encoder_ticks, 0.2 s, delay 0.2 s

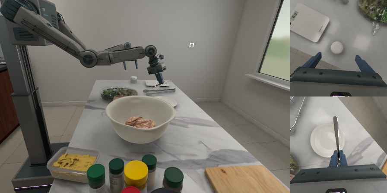R joints 53 3 48 -4 -78 -46, 853 -296 170, 39 -11 -91, 63 -69 35, 6. L joints 37 13 72 33 -101 110, 708 284 139, 15 -36 -92, -95 -32 -2, 110. Torso joints 939. Camera 574 -1234 462, 17 91 -38, 98 -17 5
2655,2080,2598,2001,1157,1519,6,2470,2194,2868,2426,901,3303,110,939

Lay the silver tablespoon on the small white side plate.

2748,2070,2404,2050,1181,1507,0,2468,2194,2871,2427,899,3304,110,939
